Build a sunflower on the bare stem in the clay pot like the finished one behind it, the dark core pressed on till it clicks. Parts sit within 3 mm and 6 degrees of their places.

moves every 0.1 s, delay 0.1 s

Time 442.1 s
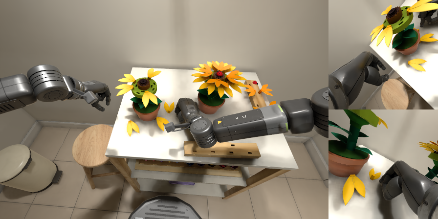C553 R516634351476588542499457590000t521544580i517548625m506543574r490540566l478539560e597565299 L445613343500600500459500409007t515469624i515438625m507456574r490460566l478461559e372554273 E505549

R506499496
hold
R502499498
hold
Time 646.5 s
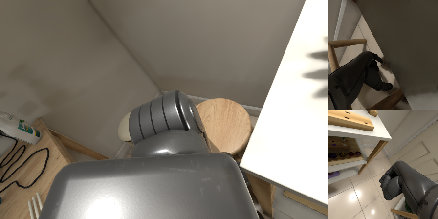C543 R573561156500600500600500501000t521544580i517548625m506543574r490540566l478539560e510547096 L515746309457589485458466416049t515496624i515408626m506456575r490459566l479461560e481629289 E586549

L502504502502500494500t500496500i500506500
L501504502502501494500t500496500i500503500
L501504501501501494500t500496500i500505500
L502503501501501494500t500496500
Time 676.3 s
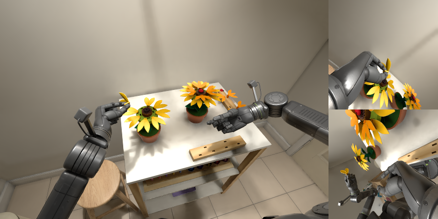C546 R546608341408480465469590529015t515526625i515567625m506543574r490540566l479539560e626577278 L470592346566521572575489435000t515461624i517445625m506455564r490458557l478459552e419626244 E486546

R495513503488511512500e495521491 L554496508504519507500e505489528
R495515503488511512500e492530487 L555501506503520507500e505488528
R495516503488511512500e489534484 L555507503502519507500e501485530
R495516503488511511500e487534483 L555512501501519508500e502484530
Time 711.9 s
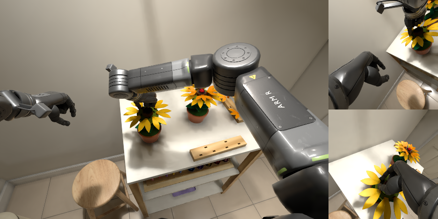C546 R479615368481597516577505564005t515532625i515561626m507544574r490541566l479539559e543548329 L423597334503599510480510403010t515471625i515436626m507456574r490460566l478461559e368559244 E486546

R502487499
R501487499
R501489499
R501493500
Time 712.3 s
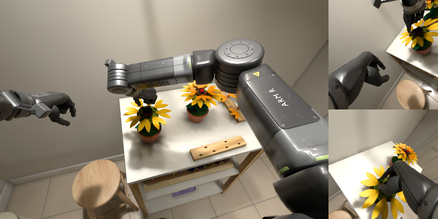C546 R479610368481597516577505564005t515532625i515561626m507544574r490541566l479539559e544545329 L423597334503599510480510403010t515471625i515436626m507456574r490460566l478461559e368559244 E486546

hold
hold
hold
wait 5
R506485499498499502500
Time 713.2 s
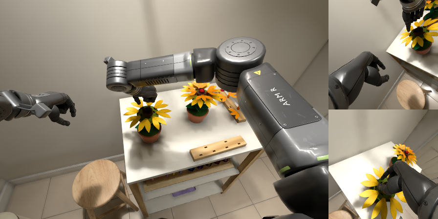C546 R479608369481597516577505564005t515532625i515561626m507544574r490541566l479539559e544545329 L423597334503599510480510403010t515471625i515436626m507456574r490460566l478461559e368559244 E486546

R512471500496498505500
R525462502494494507500
R537465502493488507500t500499500i500502500e555481497
R547470502493485506500t500493500i500507500
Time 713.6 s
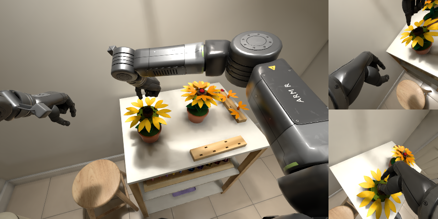C546 R483600369475596510574512566005t515532625i515561626m507544574r490541566l479539559e553541329 L423597334503599510480510403010t515471625i515436626m507456574r490460566l478461559e368559244 E486546

R552476502494483504500i500508500
R554483501495483502500t500494500
R555488501497483501500
R555492500500483499500e555502478
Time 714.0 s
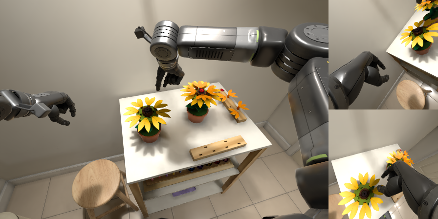C546 R502589369468595496557522579015t515526625i515568626m507544574r490541566l479539559e578537325 L423596334503599510480510403010t515471625i515436626m507456574r490460566l478461559e368558244 E486546

R555494499502483498500e553502474
R555496498504483497500
R555499497506483497500
R553500496509484496500
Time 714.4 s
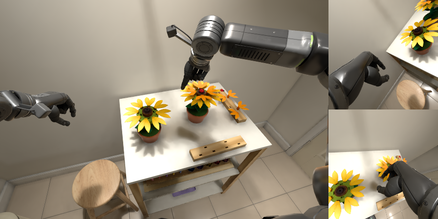C546 R525587369472596490537520591017t515525625i515569626m507544574r490541566l479539559e600539315 L423597334503599510480510403010t515471625i515436626m507456574r490460566l478461559e368559244 E486546

R551502496510484496500
R547503496510485497500
R542503496510487498500
R526501497507492499500
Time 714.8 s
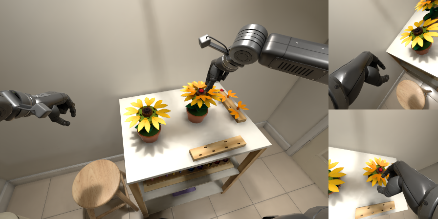C546 R545588368478598497516506599017t515525625i515569626m507544574r490541566l479539559e617544300 L423597335503599510480510403010t515471625i515436626m507456574r490460566l478461559e367559244 E486546

R510499498
hold
hold
hold
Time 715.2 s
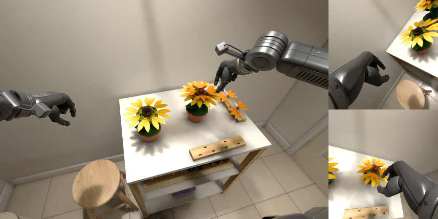C546 R552589368479598502509500600017t515525625i515569626m507544574r490541566l479539559e622547293 L422597335502599510480510403010t515471625i515436626m507456574r490460566l478461559e367559244 E486546

hold
hold
R499499499
hold
hold
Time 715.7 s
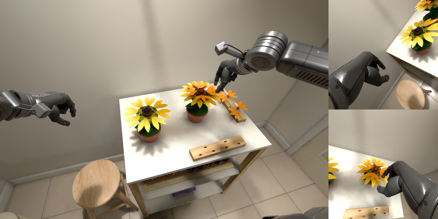C546 R552589368479598502509500600017t515525625i515569626m507544574r490541566l479539559e622547293 L423597335502599510480510403010t515471625i515436626m507456574r490460566l478461559e367559244 E486546

hold
hold
Re500504501
Re500510502
Re499514502 Le500500500
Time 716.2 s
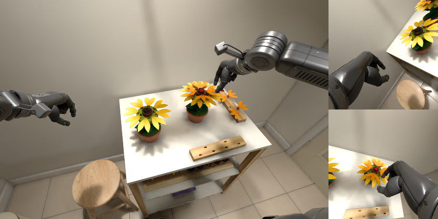C546 R552589368479598502509500600017t515525625i515569626m507544574r490541566l479539559e622547293 L423597335502599510480510403010t515471625i515436626m507456574r490460566l478461559e367559244 E486546

Re499515502 Le500499500
Re498514502
Re499515501
Re499515501
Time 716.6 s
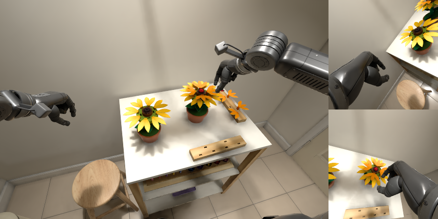C546 R552589368479598502509500600017t515525625i515569626m507544574r490541566l479539559e622553294 L423597335502599510480510403010t515471625i515436626m507456574r490460566l478461559e367558244 E486546

Re497516502
Re496517503
Re497517502
Re495519503
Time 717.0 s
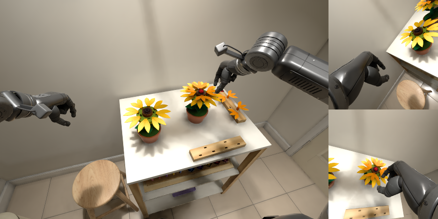C546 R552589368479598502509500600017t515525625i515569626m507544574r490541566l479539559e621560295 L423597335502599510480510403010t515471625i515436626m507456574r490460566l478461559e367558244 E486546

Re494520503
Re492521504
Re492522504
hold
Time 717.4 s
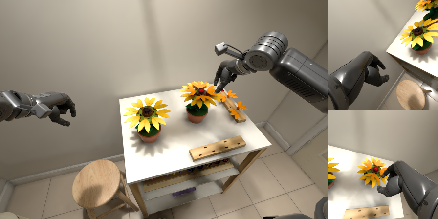C546 R552589368479598502509500600017t515525625i515569626m507544574r490541566l479539559e619568296 L423597335502599510480510403010t515471625i515436626m507456574r490460566l478461559e367558244 E486546

Re496508502
hold
hold
hold
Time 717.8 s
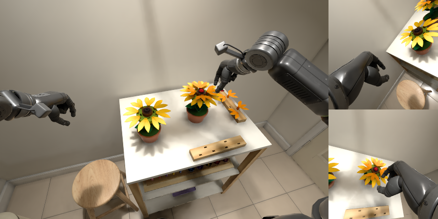C546 R552589368479598502509500600017t515525625i515569626m507544574r490541566l479539559e617572297 L423597335502599510480510403010t515471625i515436626m507456574r490460566l478461559e367558244 E486546

hold
B500496500
B500490499
B501483499
B501477498
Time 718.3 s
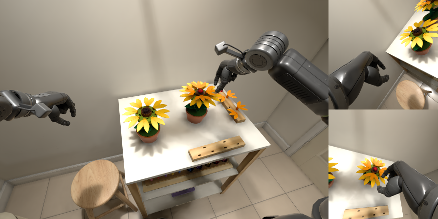C546 R552588368480598502509500600017t515525625i515569626m507544574r490541566l479539559e618572297 L423597335503599510480511403010t515471625i515436626m507456574r490460566l478461559e368558244 E486546

B501471498
B502464498
B502459498
B502454497
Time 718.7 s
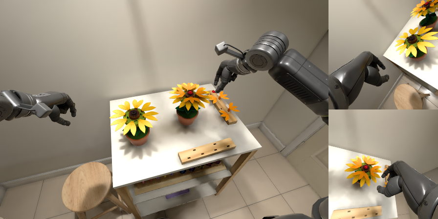C546 R552589368479598502509500600017t515525625i515569626m507544574r490541566l479539559e616572296 L423597335503599510480510403010t515471625i515436626m507456574r490460566l478461559e366558244 E486546

B502451497
B503446497
B503442496
B502439496
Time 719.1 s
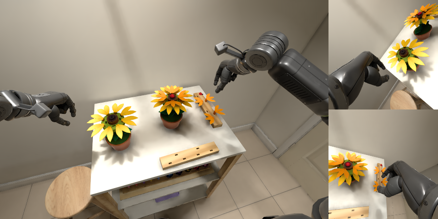C546 R552589368479598502509500600017t515525625i515569626m507544574r490541566l479539559e615572296 L423597335503599510480510403010t515471625i515436626m507456574r490460566l478461559e365558243 E486546

B502437496
B503434496
B503433495
B503432495
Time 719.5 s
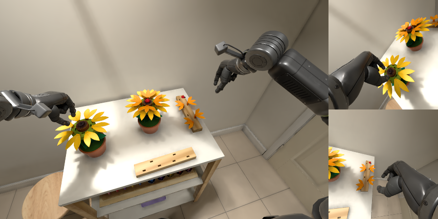C546 R552589368479598502509500600017t515525625i515569626m507544574r490541566l479539559e614572296 L423597335502599510480510403010t515471625i515436626m507456574r490460566l478461559e364558243 E486546

B503431496
B503432496
B503434496
B503435496
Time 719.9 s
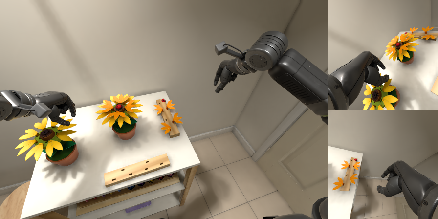C546 R552589368479598502509500600017t515525625i515569626m507544574r490541566l479539559e614572296 L422597334502599510480510403010t515471625i515436626m507456574r490460566l478461559e364558243 E486546

B503437496
B503440496
R499499499 B502443496
B502447496
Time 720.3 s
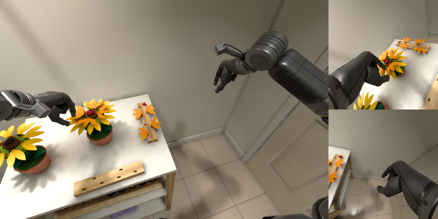C546 R552589368479598502509500600017t515525625i515569626m507544574r490541566l479539559e614572296 L422597334502599510480510403010t515471625i515436626m507456574r490460566l478461559e364558243 E486546

B502452497
B502457497
B502461498
B502467498
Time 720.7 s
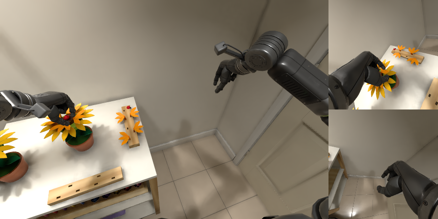C546 R551589368479598502509500600017t515525625i515569626m507544574r490541566l479539559e615572296 L422597334502599510480510403010t515471625i515436626m507456574r490460566l478461559e365558243 E486546

B501473498
B501479498
B501485499
B500492500
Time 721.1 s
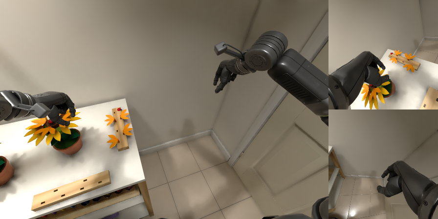C546 R551589368479598502509500600017t515525625i515569626m507544574r490541566l479539559e616572296 L422597334502599510480510403010t515471625i515436626m507456574r490460566l478461559e366558243 E486546

hold
hold
hold
hold
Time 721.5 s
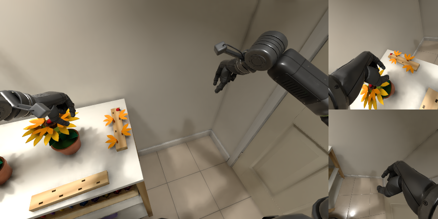C546 R551589368479598502509500600017t515525625i515569626m507544574r490541566l479539559e617572297 L422597334503599510480510403010t515471625i515436626m507456574r490460566l478461559e367558244 E486546

hold
hold
hold
hold
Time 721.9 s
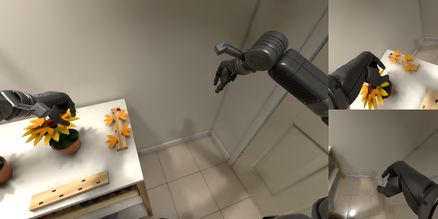C546 R552589368479598502509500600017t515525625i515569626m507544574r490541566l479539559e617572297 L423597335502599510480510403010t515471625i515436626m507456574r490460566l478461559e367558244 E486546

hold
E507499
E529496
E561491
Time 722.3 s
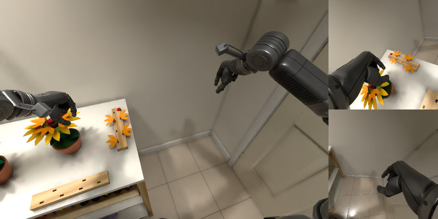C546 R554589367479598502510500599017t515525625i515569626m507544574r490541566l479539559e618572295 L424597336503599510478510403010t515471625i515436626m507456574r490460566l478461559e368558246 E486546

E595485
E618482
E625481
E614483
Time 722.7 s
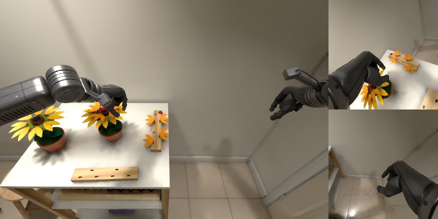C543 R601590337481598510547500588017t515525625i515569626m507544574r490541566l479539559e634573245 L469598356506599508443510418010t515471625i515436626m507456574r490460566l478461559e383560294 E509542

E586487
hold
hold
hold
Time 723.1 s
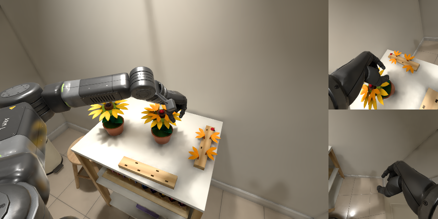C540 R632591295486598516575500567017t515525625i515569626m507544574r490541566l479539559e631574198 L515599359509599506419510443010t515471625i515436626m507456574r490460566l478461559e413561331 E529539

hold
hold
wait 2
L513502497498496499500t500503500i500497500
L528506496495492498500t500504500i500495500
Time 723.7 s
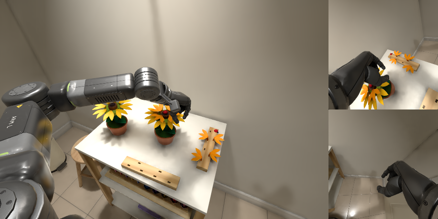C540 R633591293486598516576500566017t515525625i515569626m507544574r490541566l479539559e631574196 L517599359509599506418510444010t515471625i515436626m507456574r490460566l478461559e415561332 E530539

L542513495493489498500t500504500
L546520497492486497500
L545528498492485496500
L540533499493485496500
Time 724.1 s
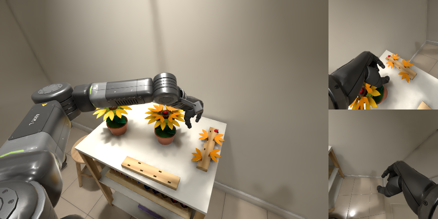C540 R633591293486598516576500565017t515525625i515569626m507544574r490541566l479539559e631574196 L532604357511599498427507432016t515475625i515431626m507456574r490460566l478461559e429565338 E530539

L534539500493485496500e536524503
L529542502493485495500e530524500
L522541502494486495500
L515538502496488495500
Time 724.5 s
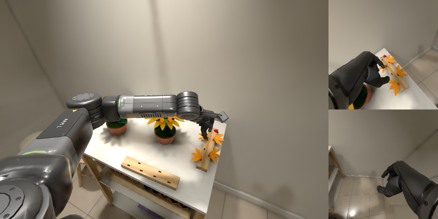C540 R633591293486598516576500566017t515525625i515569626m507544574r490541566l479539559e631574196 L547620357518598490443502418017t515475625i515431626m507456574r490460566l478461559e444574340 E530539

L510533501497491496500
L506530501497494497500
L505529501498496498500
L503529501
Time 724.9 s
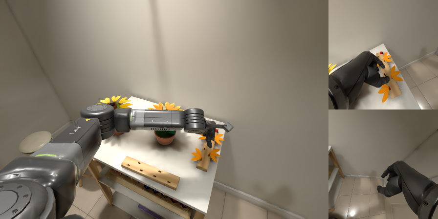C540 R633591293486598516576500566017t515525625i515569626m507544574r490541566l479539559e631574196 L553634357525596487455500411017t515475625i515431626m507456574r490460566l478461559e450583337 E530539

L502525500500499499500e505511495
L500520500e503508496
L500515500e503506497
L499513499e502506498
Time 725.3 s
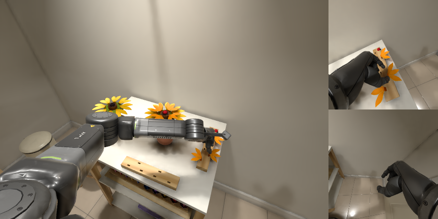C540 R633591293486598516576500566017t515525625i515569626m507544574r490541566l479539559e630574196 L554645358526596487457500410017t515475625i515431626m507456574r490460566l478461559e452589335 E530539

L499506500
hold
hold
hold
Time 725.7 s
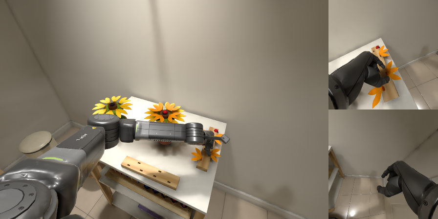C540 R633591293486598516576500565017t515525625i515569626m507544574r490541566l479539559e631574196 L554648358526596487457500410017t515475625i515431626m507456574r490460566l478461559e452590335 E530539

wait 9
L498499500
L498499501
hold
hold
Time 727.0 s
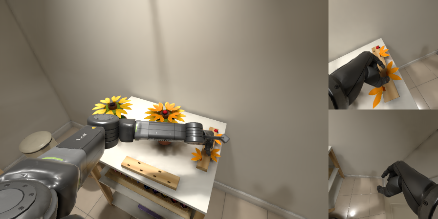C540 R633591293486598516576500566017t515525625i515569626m507544574r490541566l479539559e631574196 L554648358526596487457500410017t515475625i515431626m507456574r490460566l478461559e452590335 E530539

hold
L499506500
L499513500500501500500
L498516500
L498512500
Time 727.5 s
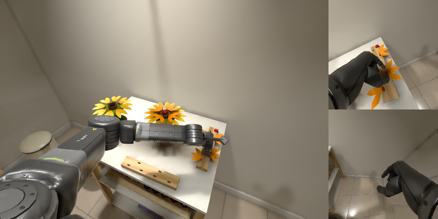C540 R633591293486598516576500566017t515525625i515569626m507544574r490541566l479539559e631574196 L554652358526596487456500410017t515475625i515431626m507456574r490460566l478461559e452591334 E530539

L499507499
hold
hold
Lt500495500i500504500
L499499500t500493500i500510500
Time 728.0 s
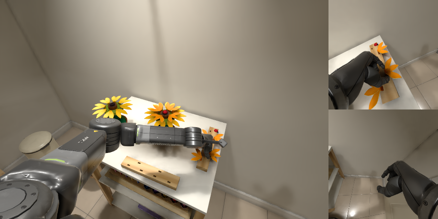C540 R633591293486598516576500566017t515525625i515569626m507544574r490541566l479539559e631574196 L554654358526596487456500410017t515475625i515431626m507456574r490460566l478461559e453593333 E530539

Lt500493500i501511500
Lt500494500
Lt500495500
Lt500498499i500503499
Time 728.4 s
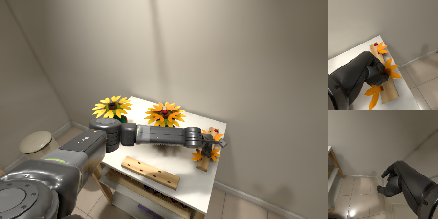C540 R633591293486598516576500566017t515525625i515569626m507544574r490541566l479539559e631574196 L554654358526596487456500410004t515468625i516441626m507456574r490460566l478461559e453593333 E530539

Lm500500499r500500499l501500499
Li500503499m500500498
hold
Lr500499499
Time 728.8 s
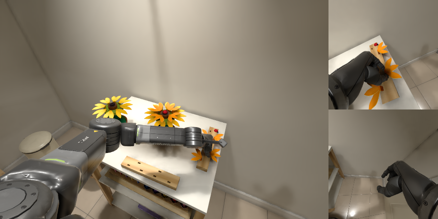C540 R633591293486598516576500566017t515525625i515569626m507544574r490541566l479539559e630574196 L554654358526596487456500410003t515468624i516443626m507456573r490460565l479461559e453593333 E530539

Lm500500499l500500499
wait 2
L497499501498500495500
L496498502496500491500
L495495501496500493500
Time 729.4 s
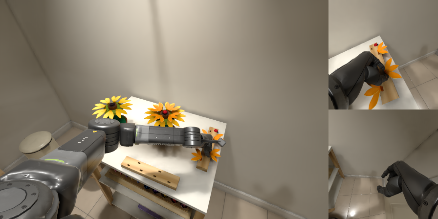C540 R633591293486598516576500566017t515525625i515569626m507544574r490541566l479539559e630574196 L554654359530594485456500410003t515468624i516443625m507456572r490459564l479461558e452593333 E530539

L497491500
L499486499
L499481500
L499471499e497485507
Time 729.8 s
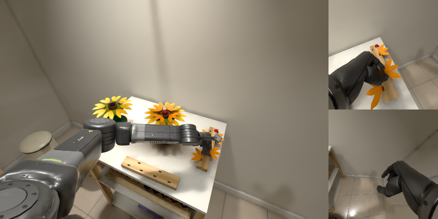C540 R633591293486598516576500566017t515525625i515569626m507544574r490541566l479539559e631574196 L554651358534593483456499410003t515468624i516443625m507456572r490459564l479461558e449593333 E530539

L499461498e496480509
L497450499500499501500e494477509
L493445500e492475509
L487442502e489471509
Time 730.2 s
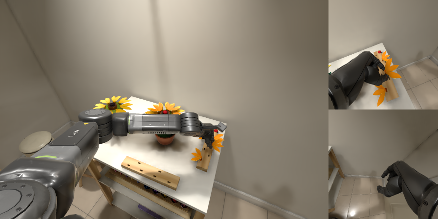C540 R633591293486598516576500566017t515525625i515569626m507544574r490541566l479539559e631574196 L553634358533593483457499410003t515468624i516443625m507456572r490459564l479461558e447586336 E530539

L482444504500500501500
L476445507500499501500
L471450508
L464455512500499501500
